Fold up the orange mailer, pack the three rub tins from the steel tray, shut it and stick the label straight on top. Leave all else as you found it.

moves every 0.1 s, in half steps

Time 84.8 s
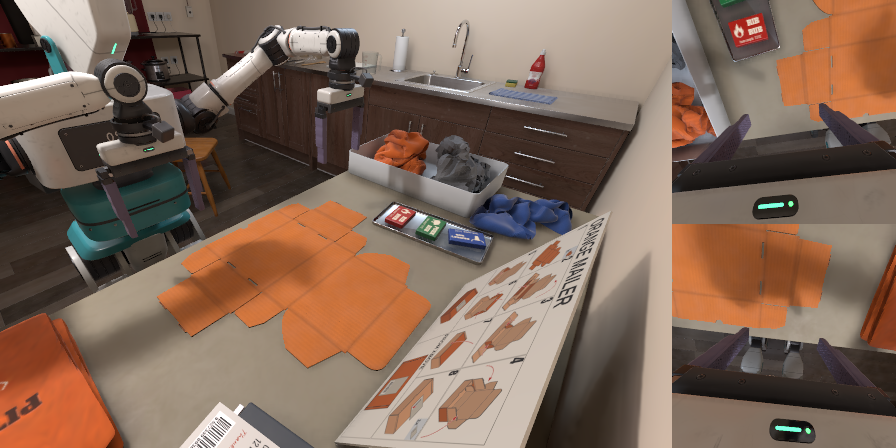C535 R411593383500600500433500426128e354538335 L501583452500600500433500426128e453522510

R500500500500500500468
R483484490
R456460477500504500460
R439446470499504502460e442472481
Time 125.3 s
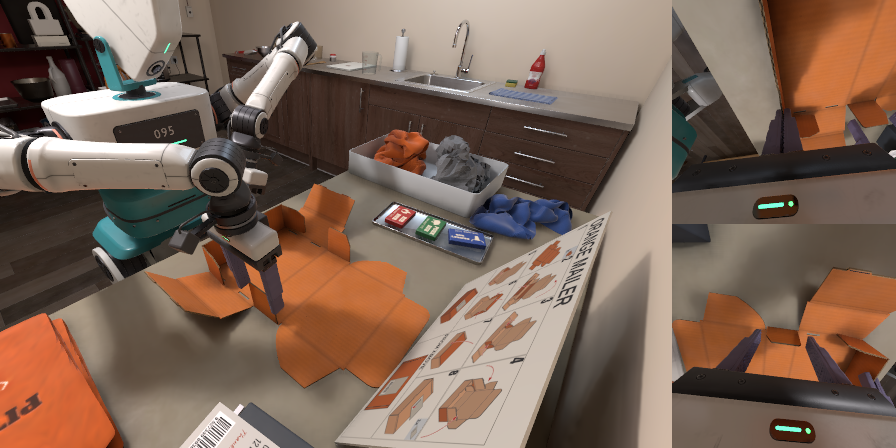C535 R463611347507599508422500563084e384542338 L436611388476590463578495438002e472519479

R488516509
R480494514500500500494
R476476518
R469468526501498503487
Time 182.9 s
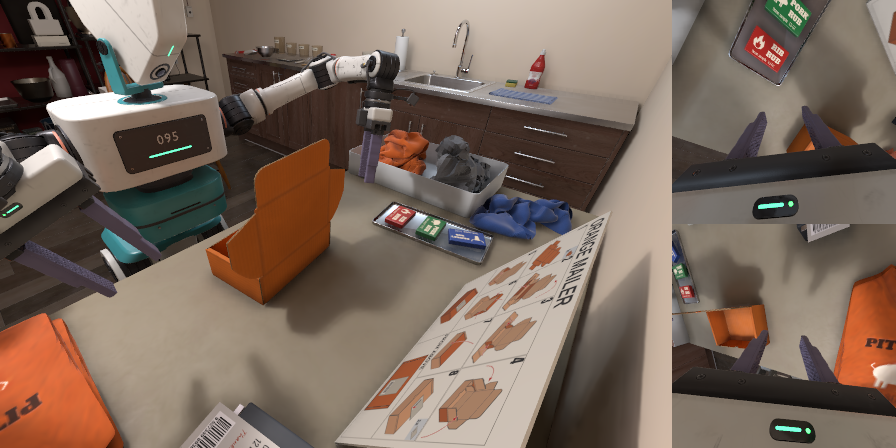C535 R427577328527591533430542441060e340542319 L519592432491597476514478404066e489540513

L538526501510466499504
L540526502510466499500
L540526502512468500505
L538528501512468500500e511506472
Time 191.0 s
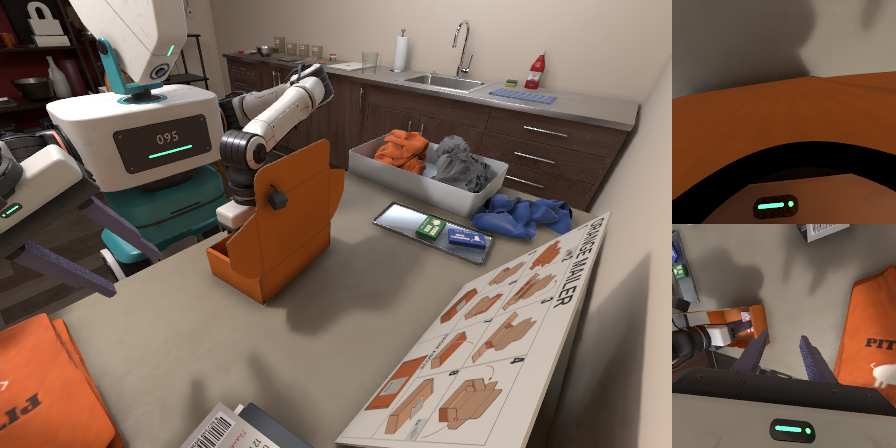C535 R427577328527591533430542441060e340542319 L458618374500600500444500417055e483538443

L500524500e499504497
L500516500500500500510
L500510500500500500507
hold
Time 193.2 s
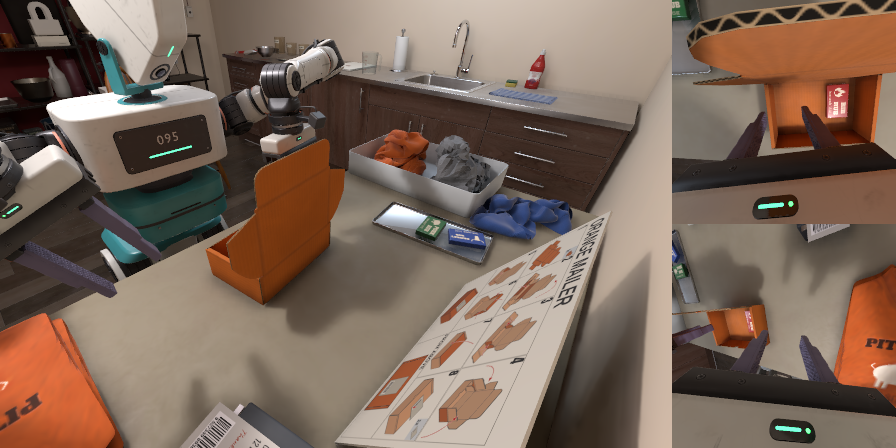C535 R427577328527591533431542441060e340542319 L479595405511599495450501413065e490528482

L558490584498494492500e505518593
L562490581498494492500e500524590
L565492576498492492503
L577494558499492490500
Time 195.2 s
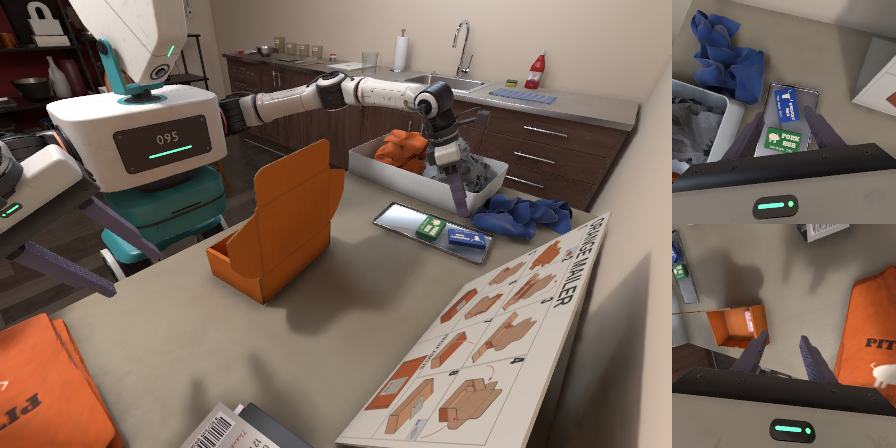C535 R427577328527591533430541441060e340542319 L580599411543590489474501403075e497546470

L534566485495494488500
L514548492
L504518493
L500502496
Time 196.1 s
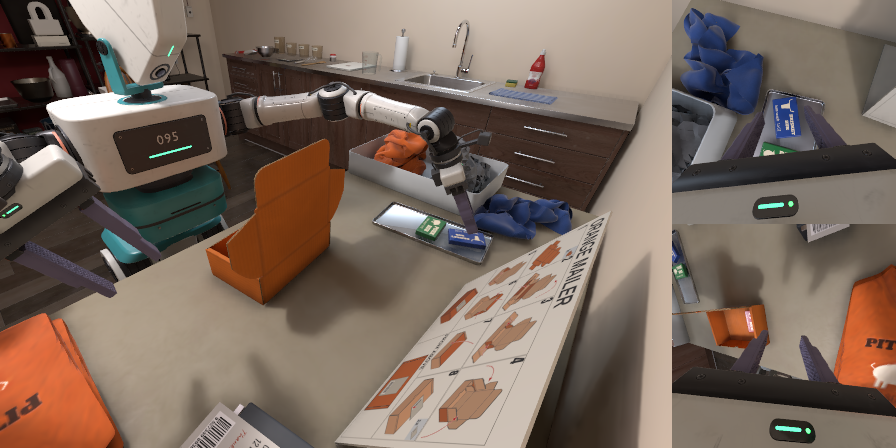C535 R427577328527591533430542441060e340542319 L585609409548587488477500403075e498551469

L500512500
L499534497500502500500
L501550498
L501546498
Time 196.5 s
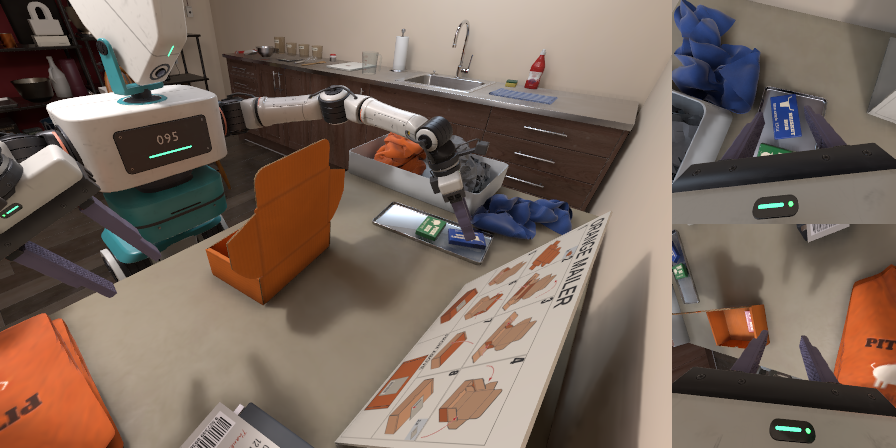C535 R427577328527591533430542441060e340542319 L585615409548587488476500403075e498554470

L500534500
L500522500
L500512500
hold
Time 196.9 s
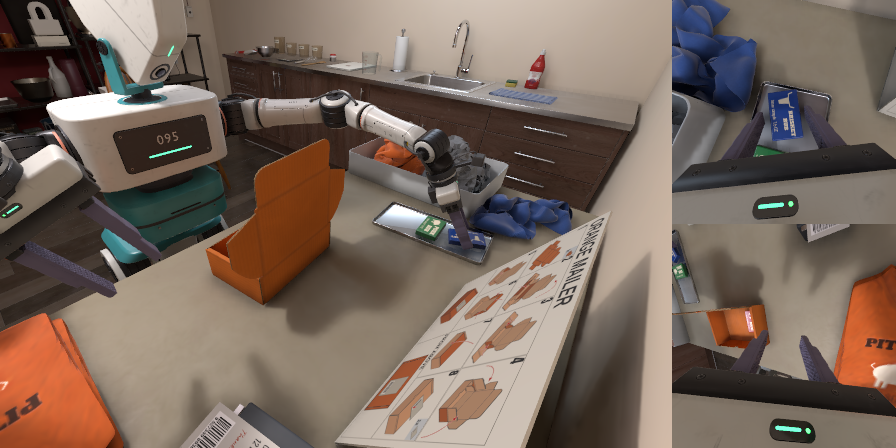C535 R427577328527591533430542441060e340542319 L585621409548587488476500403075e499557470

L498500499
L498500499500502500472
hold
L500500500500500500500
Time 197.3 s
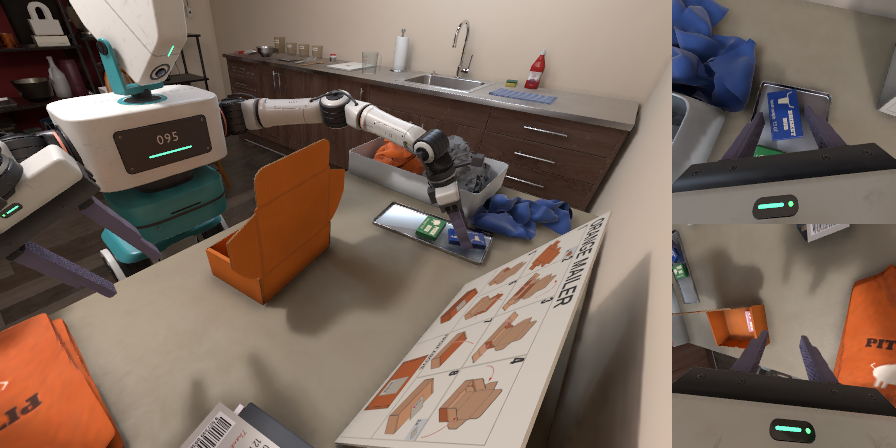C535 R427577328527591533430542441060e340542319 L585621409548587487475500403071e499557470

hold
L500500500
hold
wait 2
L500486500
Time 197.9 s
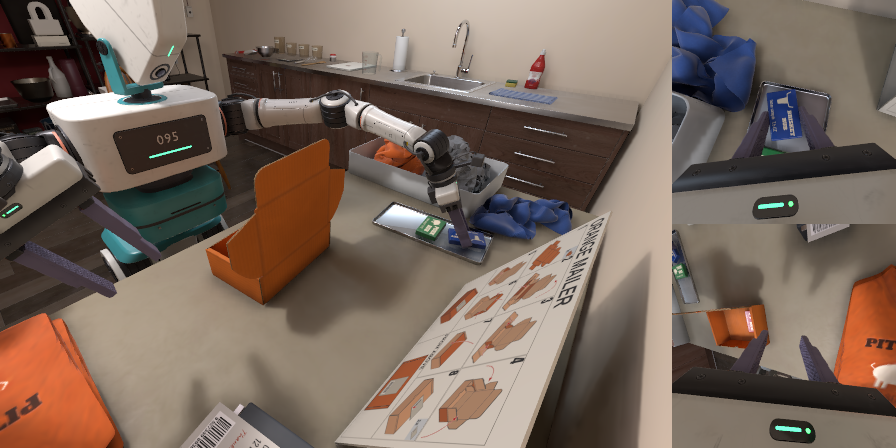C535 R427577328527591533430542441060e340542319 L585621409548587488475500403055e499557470

L500468500
L500436500500502500500
L497412501500506500500
L481404505500508500500
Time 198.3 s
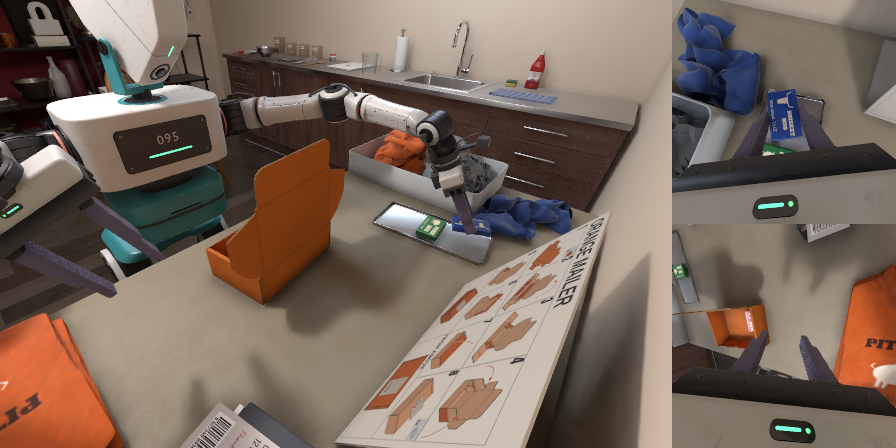C535 R427577328527591533430542441060e340542319 L585608409548587486473500404055e498551470

L462414510500506500500e491444543
L437440517500506500500e493452569
L414464522502508501500
L405482526502508501500
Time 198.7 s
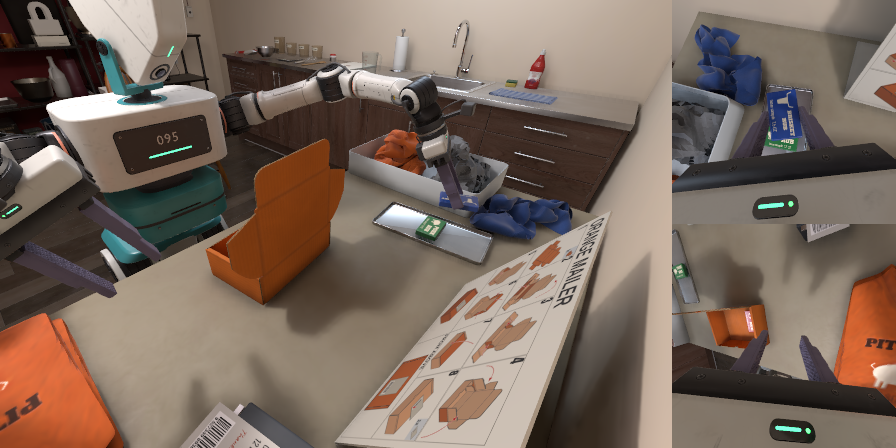C535 R427577328527591533430542441060e340542319 L571594412548586484468500405055e496541485

L402490527501506503500
L402494527501506503500
L401494524501506503500
L401494524501506503500
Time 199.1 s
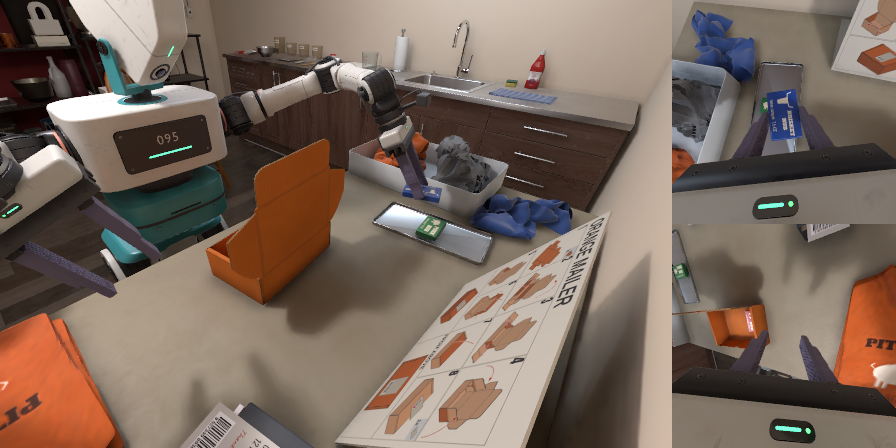C535 R427577328527591533431542441060e340542319 L549591418547586481463500407055e494540501

L403494525501506503500e485498551
L402492527501506503500e483496546
L400492526501508503500
L401492524501508503500
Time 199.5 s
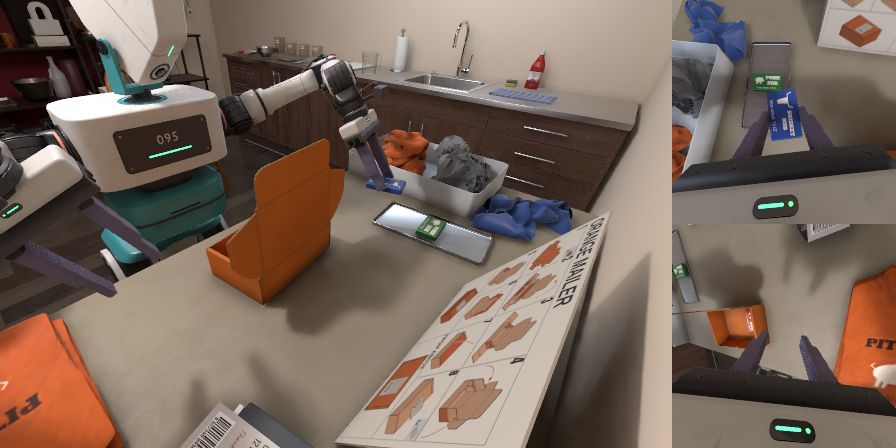C535 R427577328527591533431542441060e340542319 L527589424546586479458500409055e490540512

L401494524501506503500
L400494521501506503500
L402496515501506503500
L403502496502508501500e495474488
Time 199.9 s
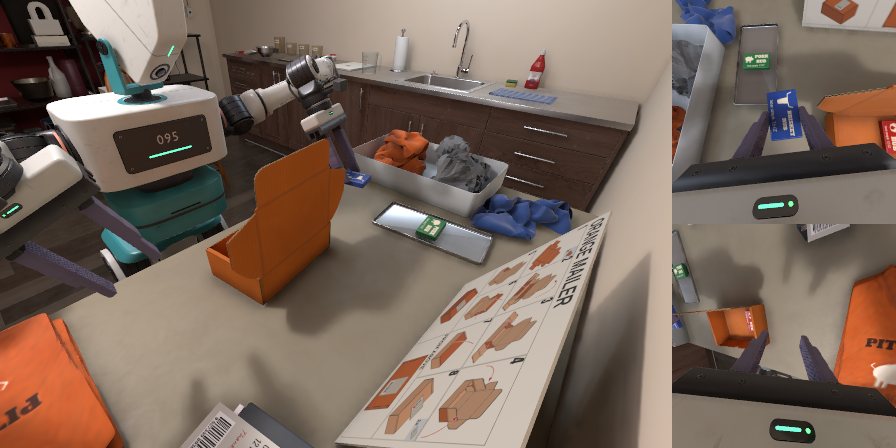C535 R427577328527591533430542441060e340542319 L506588428545586477454500411055e488541517

L407512473502508501500e500458463
L420520447501508503500e505452434
L432526429499508502500e508452413
L440530420499508502500e507458398
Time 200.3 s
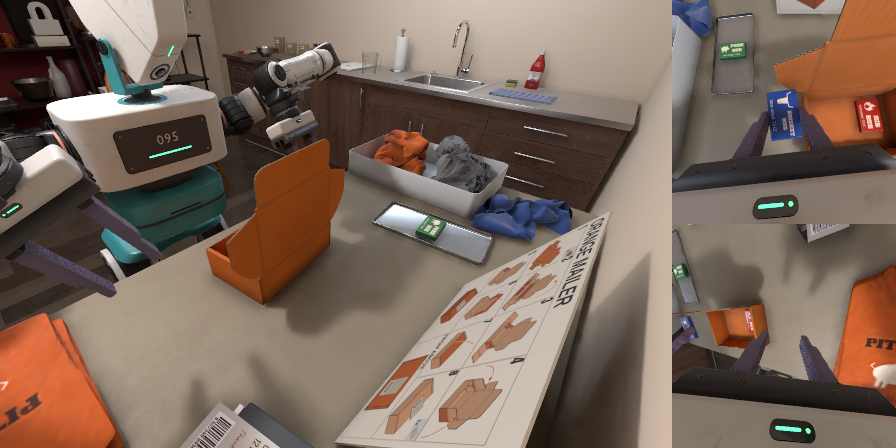C535 R427577328527591533430541441060e340542319 L488592418544586475449501414055e489530504

L444532417499508502500e503466394
L448530417499506502500e498474398
L455526426497506501500e492484408
L470516455
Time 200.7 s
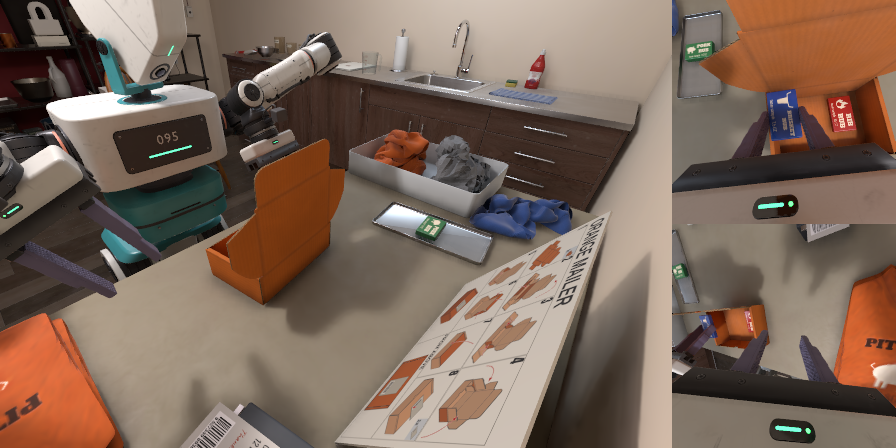C535 R427577328526591533430541441060e340542319 L477598401542587473445501416055e488524481

hold
L499500497
hold
hold
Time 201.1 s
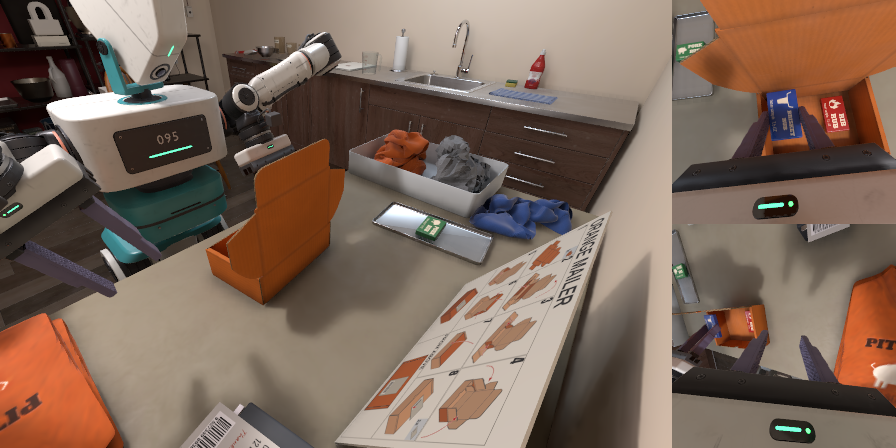C535 R427577328527591533430542441060e340542319 L475599399542586472444500417055e488524479

hold
L500534500
L499568497
L499576497500502500500
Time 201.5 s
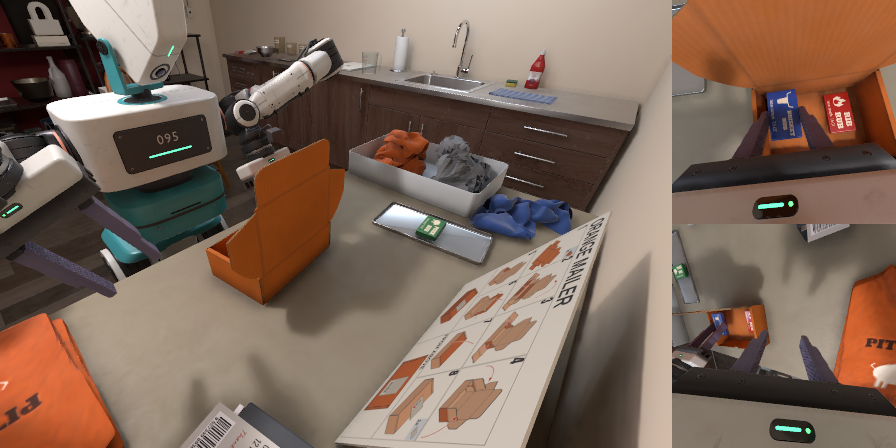C535 R427577328527591533430542441060e340542319 L475609399542586472444500417055e489527476

L498566499
L497550501
L499536502e503512486
L500526500e502506492
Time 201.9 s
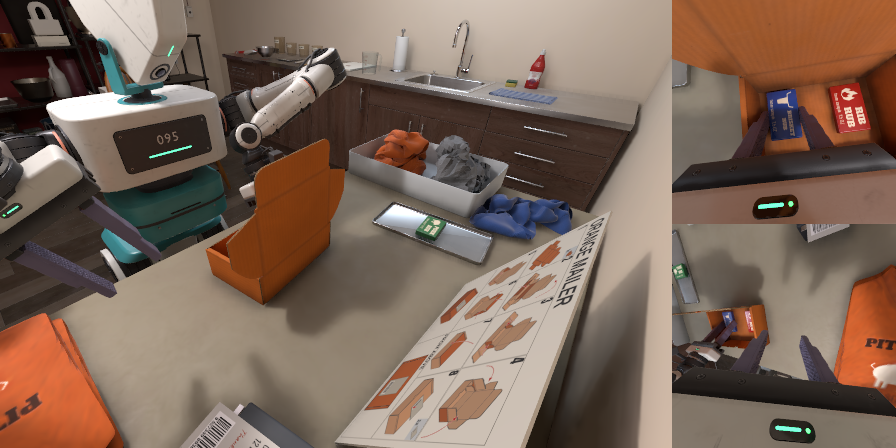C535 R427577328527591533430542441060e340542319 L475619399542586472444500417055e491532471

L500518500500500500510
L500510500500500500507
hold
hold
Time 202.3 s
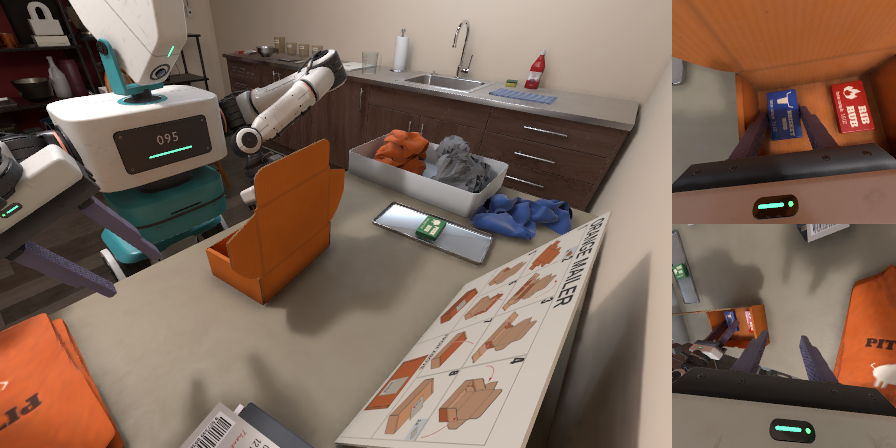C535 R427577328527591533430542441060e340542319 L475621399542586472444500417064e492533470

hold
hold
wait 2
L500480500
L500456500
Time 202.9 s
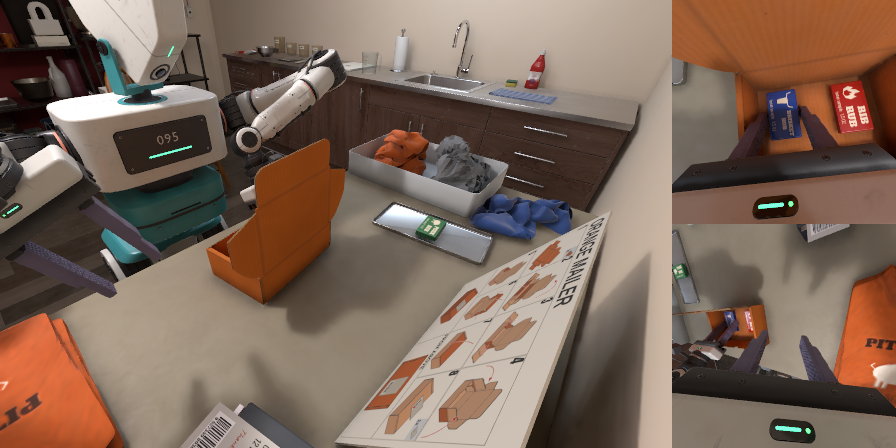C535 R427577328527591533430542441060e340542319 L475620399542586472444500417062e491532471

L500428500
L502410504502500501503
L513414521
L529434542501500503506e496488580
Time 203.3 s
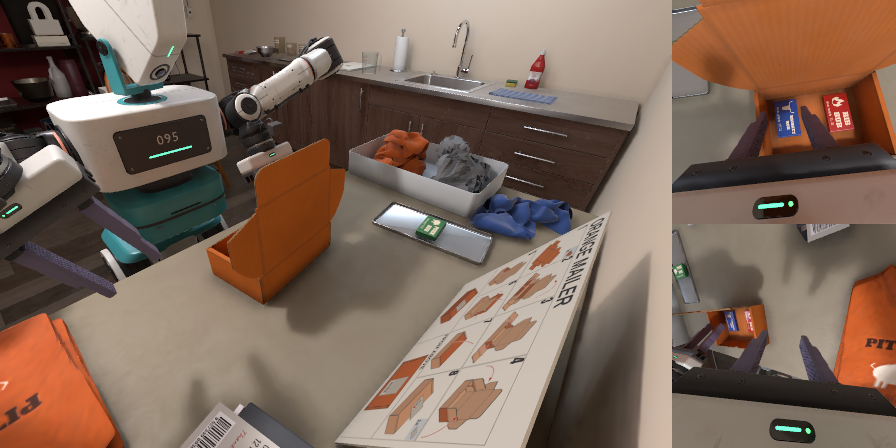C535 R427577328527591533431542441060e340542319 L476604400541587472444500417062e489526481

L544464564501500503500
L553488581502500504505
L559500587504500505500
L564502582505500503504
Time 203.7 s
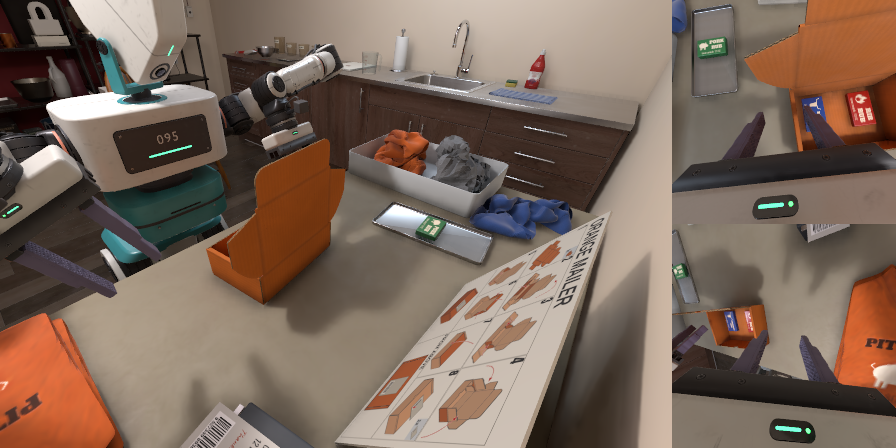C535 R427577328527591533431542441060e340542319 L487597417538588473443499418073e490534505

L574502568503500502500
L587504550503498502505e487546564
L597508528505498503500
L601506505505500503504
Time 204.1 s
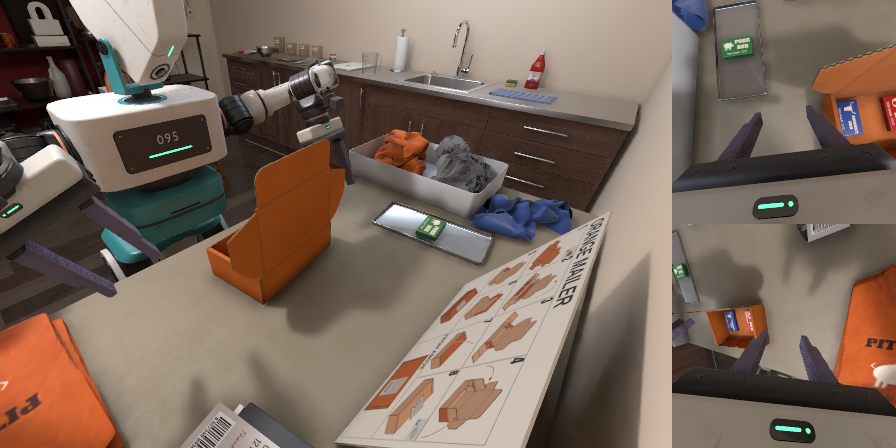C535 R427577328527591533431542441060e340542319 L503598428536590474443499418082e488545520

L603508492503500502500
L603510485503500502504
L602510482503500502500
L603508481502500501504
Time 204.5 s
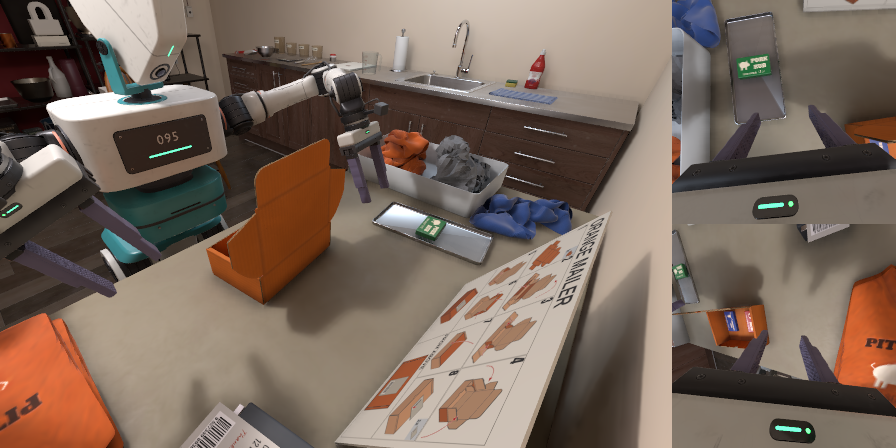C535 R427577328527591533430542441060e340542319 L528600426532592477442500418090e491546515

L604508483502500501500e516486452
L603508481502500501504
L603510481502500501500
L600516481503500502504
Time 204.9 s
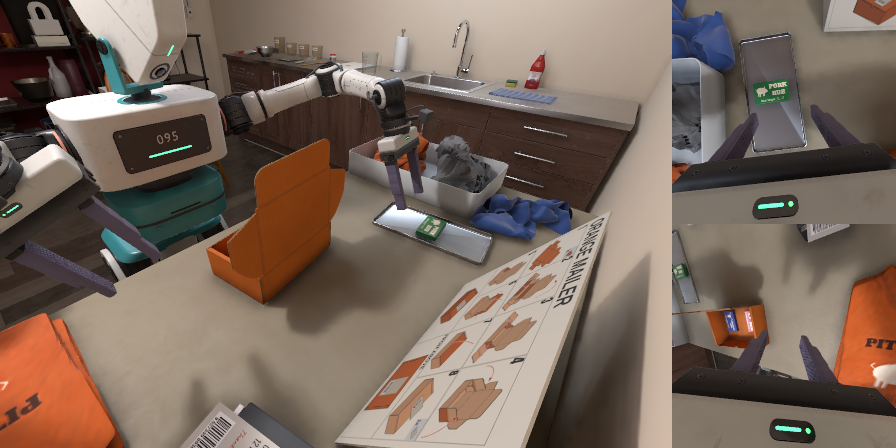C535 R427577328527591533430541441060e340542319 L551602423529593479442499418098e495544503

L582532482
L558544487502500501500
L532532493
L510510494
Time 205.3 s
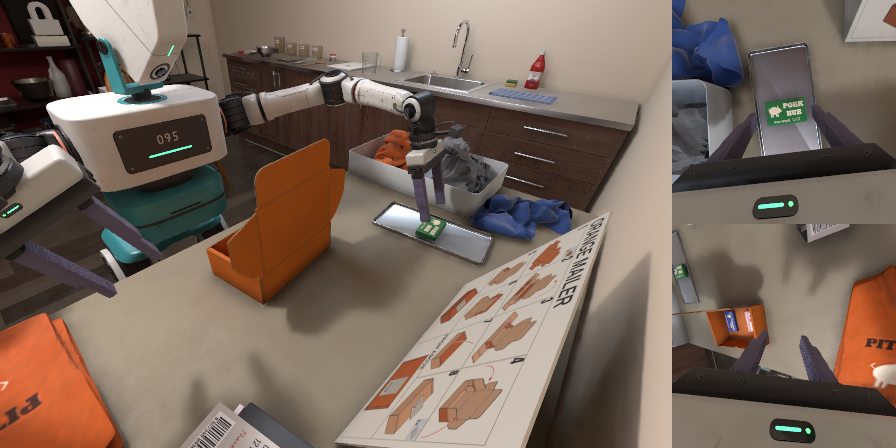C535 R427577328527591533430541441060e340542319 L564609421527594480442499419102e498547492

hold
hold
hold
L502526497
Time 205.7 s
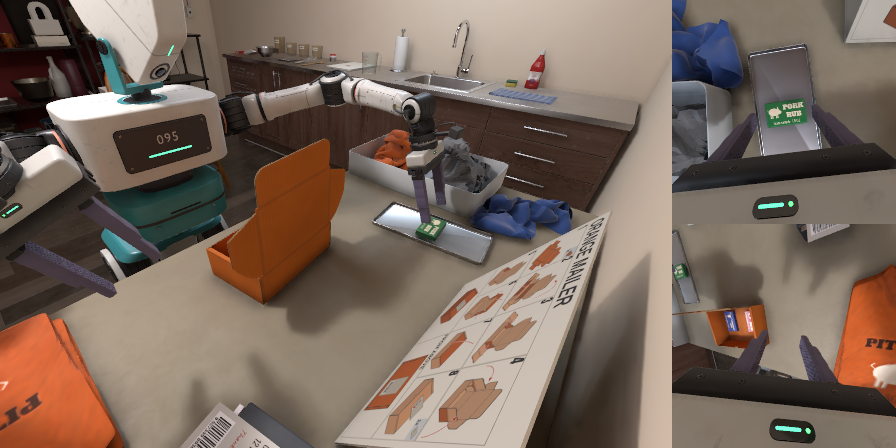C535 R427577328527591533430542441060e340542319 L565609421528594480442500419102e498547492

L501550494
L499552497
L498540499
L500526500
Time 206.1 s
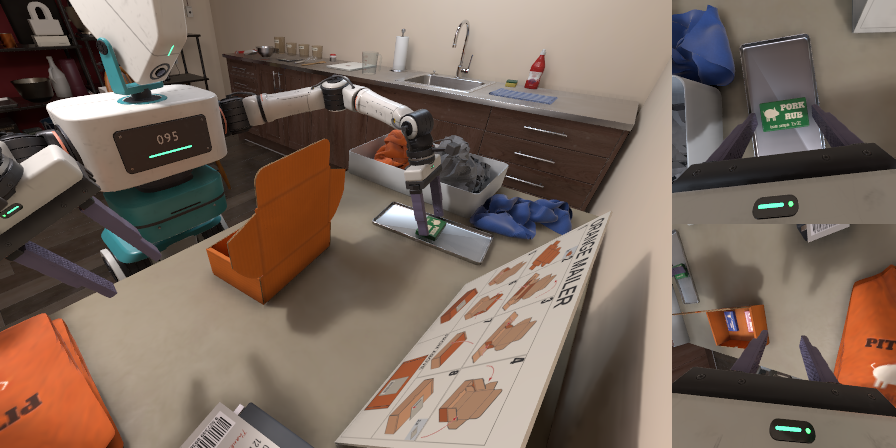C535 R427577328527591533430542441060e340542319 L565619420528594480442500418102e499551492

L502514501
L500506500
hold
hold
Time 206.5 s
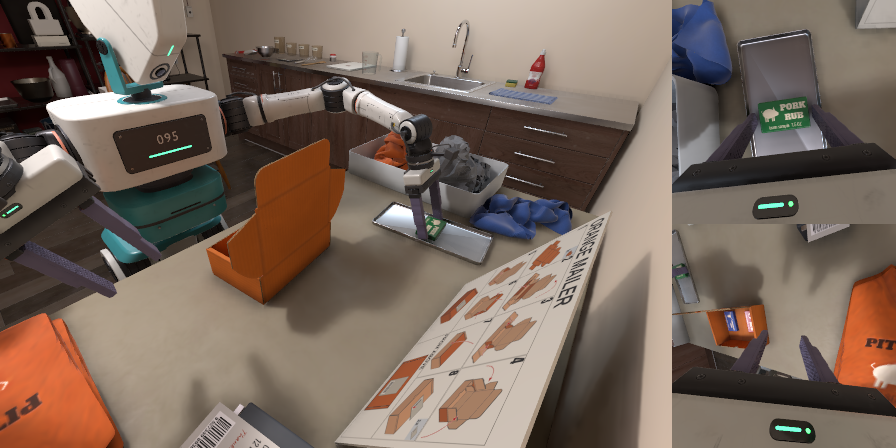C535 R427577328527591533430542441060e340542319 L565621420528594480442500418102e499552492

L500500500500500500479
hold
hold
hold
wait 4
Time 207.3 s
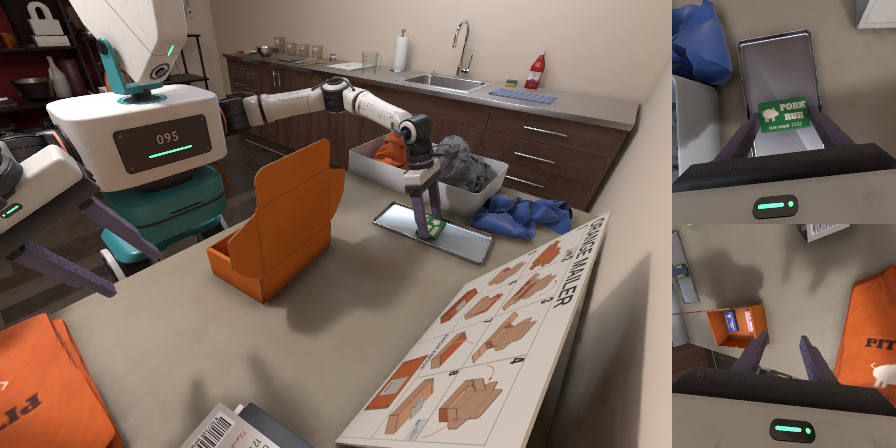C535 R427577328527591533430542441060e340542319 L565621420528594480442500418089e499552492

L500486500
L500468500500498500500
L498438499500486500500e493468492
L493414501500474500500e490454490
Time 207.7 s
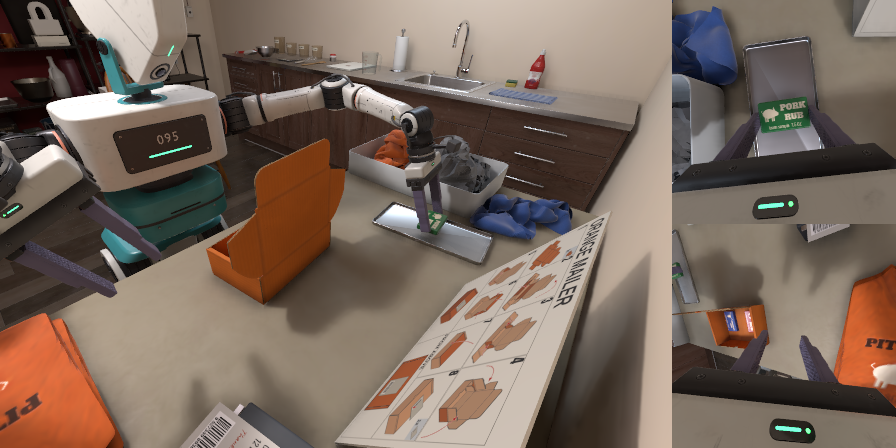C535 R427577328527591533430542441060e340542319 L565617420528594481444500417089e498548491

L470416508500468500500
L445436515500466500500
L427460523502466501500
L412476526502468501500
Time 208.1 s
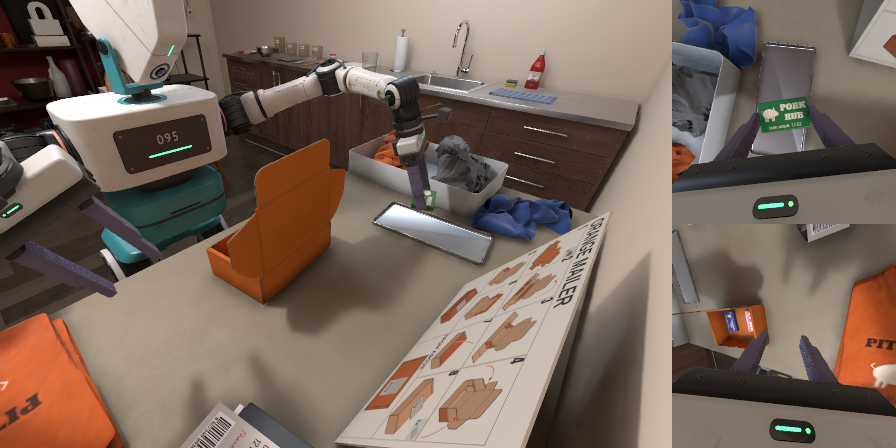C535 R427577328527591533430542441060e340542319 L554599423533594489469500405089e495540496

L404486528502468501500
L402488527501468503500
L402490527501470503500e484482528
L402490527501470503500e485480522
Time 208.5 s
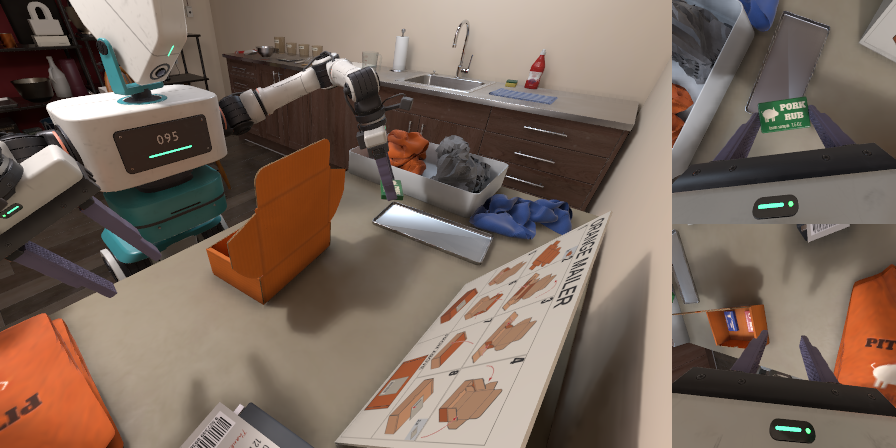C535 R427577328527591533430542441060e340542319 L533596429535594497493500400089e492537504

L401490529501470503500e488484516
L399490528501470503500e488482509
L399490523501468503500e488478500
L401490517501466503500e491474488
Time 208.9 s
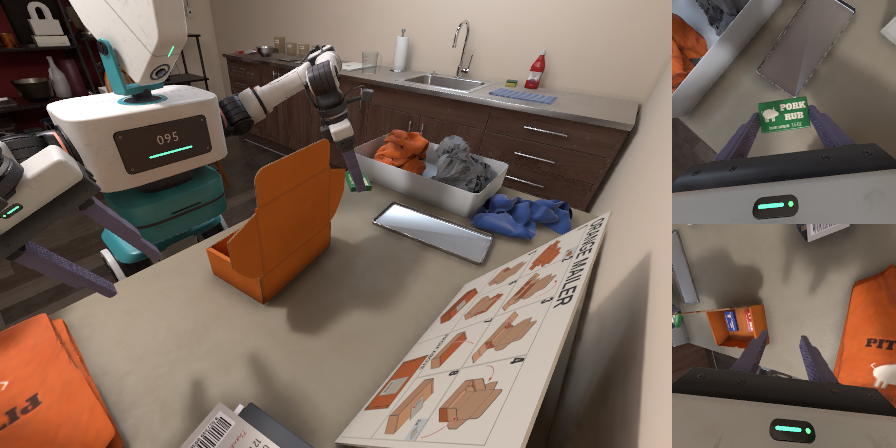C535 R427577328527591533430542441060e340542319 L511594435535594505517500401089e489532506

L403496500501466503500e492464466
L409500478501466503500e491456439
L418506453501466503500e490456412
L427510433499468502500e487460394
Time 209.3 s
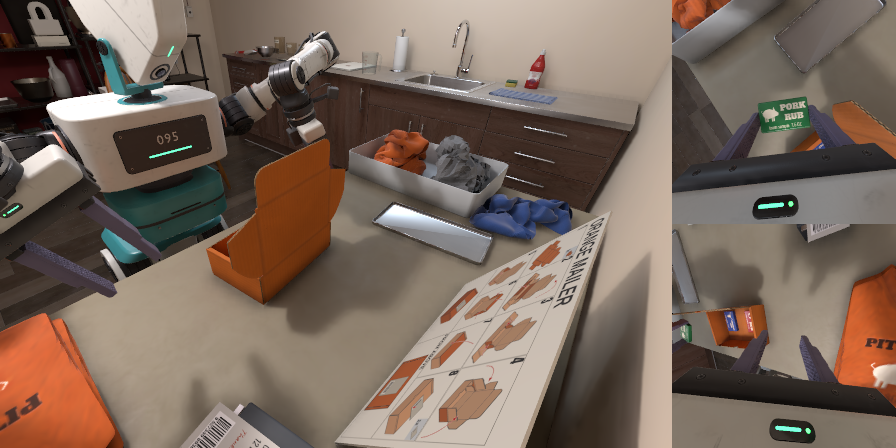C535 R427577328526591533430541441060e340542319 L491593431532594515542500409089e487523493

L434512421499470502500e484470387
L442512416499470502500e479480387
L445514415499470502500e475488391
L443516414497470501500e470496395
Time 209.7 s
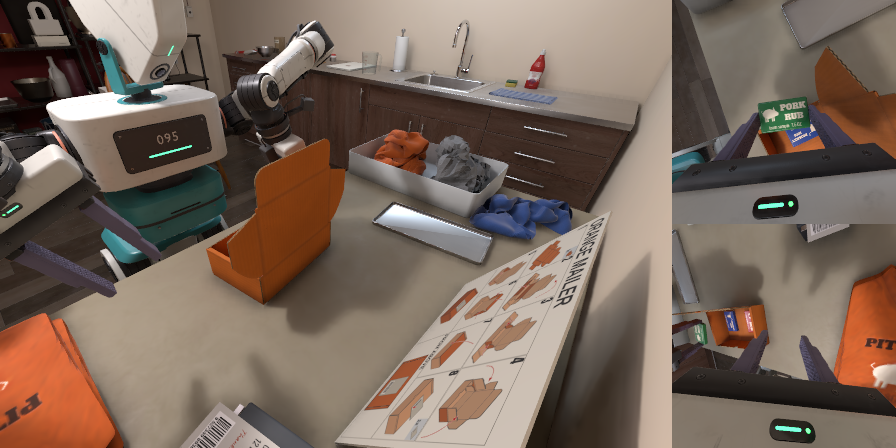C535 R427577328526591533430541441060e340542319 L478596413527594523563501422089e482518468

L443514414497470501500e465504400
L445514415497472501500e459510406
L447514419497472501500e458514412
L454512428499474502500e460518424
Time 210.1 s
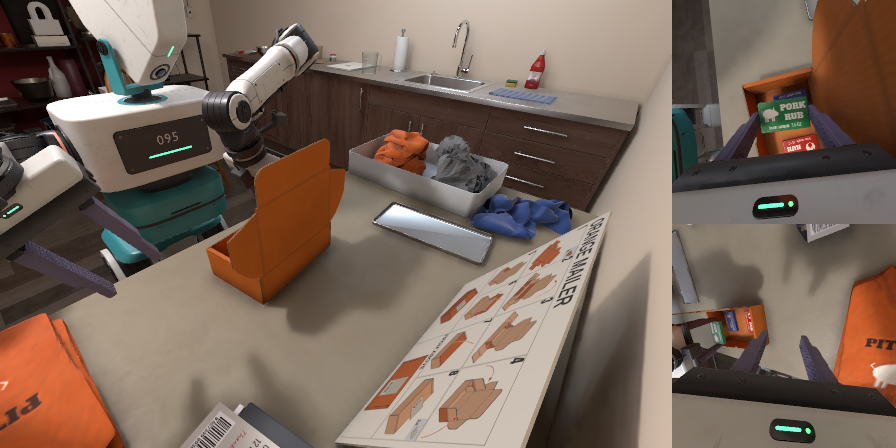C535 R427577328527591533430541441060e340542319 L466599395521594528579500439089e473520446

L472506456499486502500
L490502485
hold
hold
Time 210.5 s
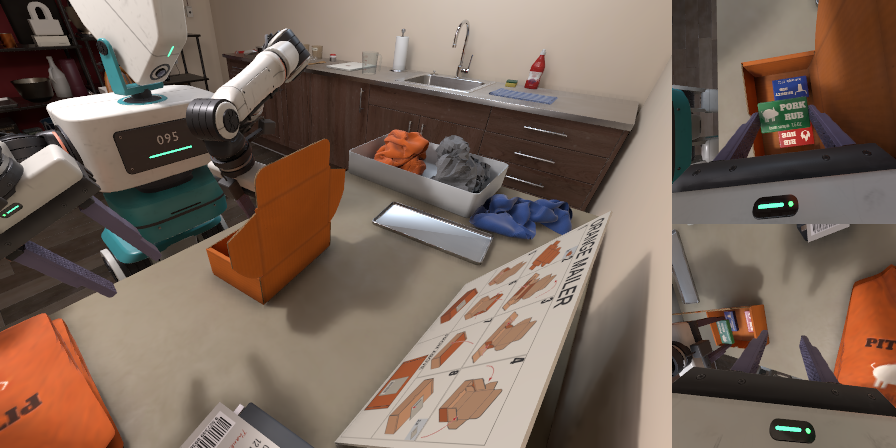C535 R427577328527591533430542441060e340542319 L462599389519594529583500444089e470521441

hold
L502536504
L503570506
L502576504500498500500
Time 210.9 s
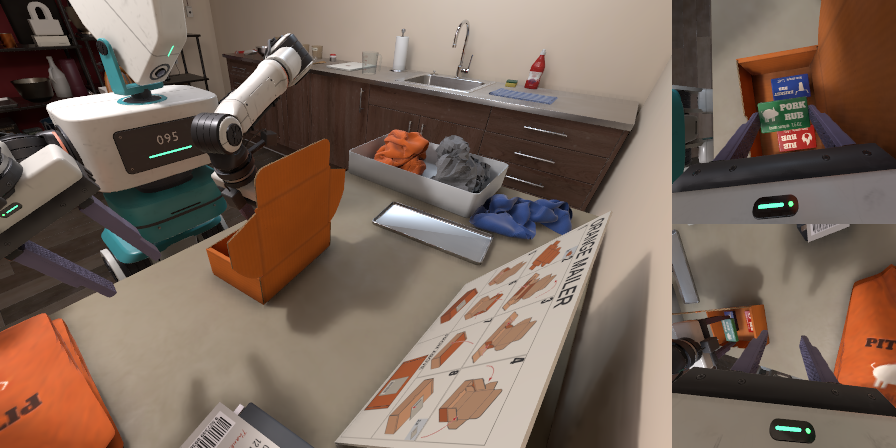C535 R427577328527591533431542441060e340542319 L463605390519594529583500444089e472524440

L500564500
L500550500
L500538500
L500526500
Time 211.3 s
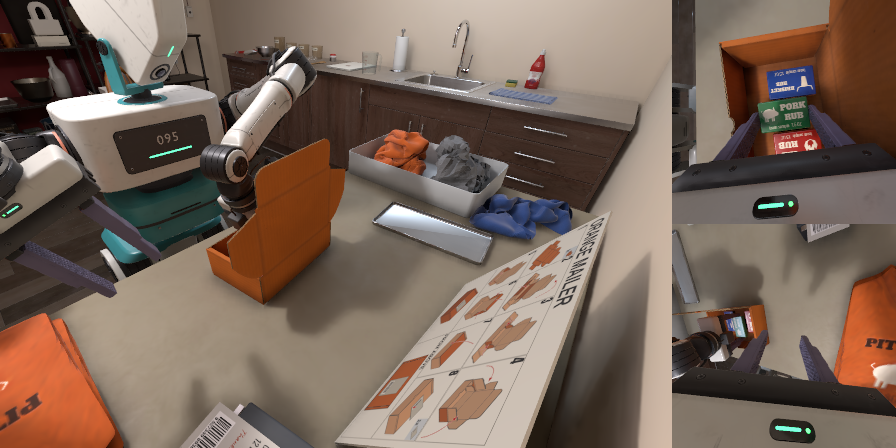C535 R427577328527591533430542441060e340542319 L463619390519594529583500445089e473530437

L500518500500502500510
L500510500500500500507
hold
hold
